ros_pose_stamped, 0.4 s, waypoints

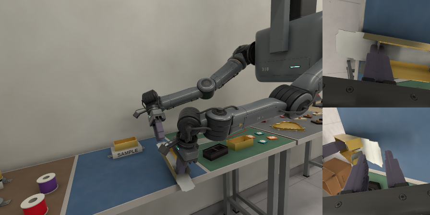R 662 -152 101, 6 57 -82, 0 -82 -57, 30. L 664 32 39, 5 -34 -94, -1 -94 34, 0. Base. Camera 901 519 377, -35 -92 -19, -92 38 -10
right_pose: {position: {x: 0.6623, y: -0.1522, z: 0.1014}, orientation: {x: -0.954, y: 0.011, z: -0.026, w: 0.300}}
right_gripper: {position: 0.0302}
left_pose: {position: {x: 0.6642, y: 0.0323, z: 0.0388}, orientation: {x: 0.985, y: -0.001, z: 0.025, w: 0.173}}
left_gripper: {position: 0.0000}
base: {forward: 0.0000, left: 0.0000, turn_left: 0.000}

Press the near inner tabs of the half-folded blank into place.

right_pose: {position: {x: 0.6625, y: -0.1382, z: 0.0859}, orientation: {x: -0.954, y: 0.012, z: -0.026, w: 0.299}}
left_pose: {position: {x: 0.6636, y: 0.0319, z: 0.0386}, orientation: {x: 0.985, y: -0.001, z: 0.026, w: 0.169}}
base: {forward: 0.0000, left: 0.0001, turn_left: 0.000}
